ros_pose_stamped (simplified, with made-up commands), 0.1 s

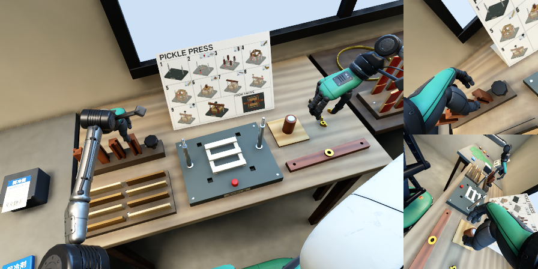R 474 -245 188, -1 1 -100, 4 100 1, 38, tips 15 20 124, 24 73 126, 6 73 125, -10 40 66, -21 39 59. L 622 366 150, -1 1 -100, -100 0 1, 41, tips 15 -19 125, 24 -75 125, 7 -75 125, -10 -40 66, -21 -39 59. Base. Camera 70 183 796, 59 -6 -81, -24 -97 -10
right_pose: {position: {x: 0.4744, y: -0.2452, z: 0.1880}, orientation: {x: -0.021, y: -1.000, z: -0.005, w: 0.003}}
right_gripper: {position: 0.0382}
right_thumb: {thumb_x: 0.0147, thumb_y: 0.0199, thumb_z: 0.1240}
right_index: {index_x: 0.0235, index_y: 0.0730, index_z: 0.1258}
right_middle: {middle_x: 0.0064, middle_y: 0.0732, middle_z: 0.1255}
right_ring: {ring_x: -0.0099, ring_y: 0.0401, ring_z: 0.0662}
right_little: {little_x: -0.0211, little_y: 0.0387, little_z: 0.0594}
left_pose: {position: {x: 0.6219, y: 0.3662, z: 0.1498}, orientation: {x: 0.708, y: -0.706, z: -0.005, w: 0.002}}
left_gripper: {position: 0.0409}
left_thumb: {thumb_x: 0.0153, thumb_y: -0.0191, thumb_z: 0.1245}
left_index: {index_x: 0.0236, index_y: -0.0749, index_z: 0.1255}
left_middle: {middle_x: 0.0066, middle_y: -0.0750, middle_z: 0.1252}
left_ring: {ring_x: -0.0097, ring_y: -0.0401, ring_z: 0.0661}
left_little: {little_x: -0.0209, little_y: -0.0386, little_z: 0.0594}
base: {forward: 0.0000, left: 0.0000, turn_left: 0.000}

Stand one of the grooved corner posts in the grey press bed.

right_pose: {position: {x: 0.4933, y: -0.2853, z: 0.1953}, orientation: {x: 0.012, y: -1.000, z: 0.000, w: 0.001}}
right_gripper: {position: 0.0377}
right_thumb: {thumb_x: 0.0145, thumb_y: 0.0203, thumb_z: 0.1240}
right_index: {index_x: 0.0236, index_y: 0.0731, index_z: 0.1258}
right_ring: {ring_x: -0.0099, ring_y: 0.0402, ring_z: 0.0659}
right_little: {little_x: -0.0208, little_y: 0.0386, little_z: 0.0593}
left_pose: {position: {x: 0.6217, y: 0.3659, z: 0.1478}, orientation: {x: 0.708, y: -0.706, z: -0.005, w: 0.000}}
left_gripper: {position: 0.0405}
left_thumb: {thumb_x: 0.0153, thumb_y: -0.0198, thumb_z: 0.1244}
left_index: {index_x: 0.0237, index_y: -0.0742, index_z: 0.1256}
left_middle: {middle_x: 0.0063, middle_y: -0.0742, middle_z: 0.1252}
left_ring: {ring_x: -0.0103, ring_y: -0.0401, ring_z: 0.0661}
left_little: {little_x: -0.0206, little_y: -0.0386, little_z: 0.0594}
base: {forward: -0.0001, left: 0.0001, turn_left: 0.000}
